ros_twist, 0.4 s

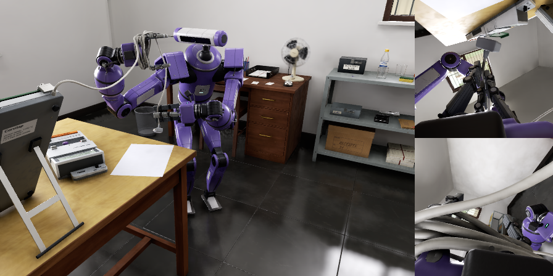R 581 -291 1215, 36 93 13, 12 9 -99, 100. L 560 -330 943, -36 -92 -13, 92 -37 8, 3. Camera 1815 -474 1376, -88 26 -40, 28 96 1

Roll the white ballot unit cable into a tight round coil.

right_twist: {linear: {x: -0.021, y: -0.008, z: -0.006}, angular: {x: 0.05, y: 0.02, z: 0.09}}
right_gripper: {position: 0.108}
left_twist: {linear: {x: 0.075, y: -0.033, z: -0.008}, angular: {x: -0.10, y: -0.32, z: 0.04}}
left_gripper: {position: 0.000}
